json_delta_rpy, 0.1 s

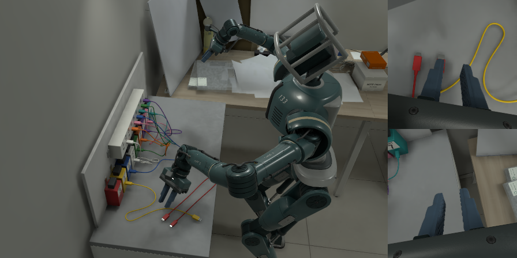R 461 -408 260, 57 -1 -82, 0 -100 1, 22. L 520 349 72, 35 45 -82, 79 -61 0, 24. Base. Camera 318 1189 1175, 9 -75 -65, -99 -13 2

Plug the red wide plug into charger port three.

{"left": {"position": {"x": -1.6, "y": 2.0, "z": -8.2}, "rotation": {"roll": -0.3, "pitch": 0.1, "yaw": 1.3}}}
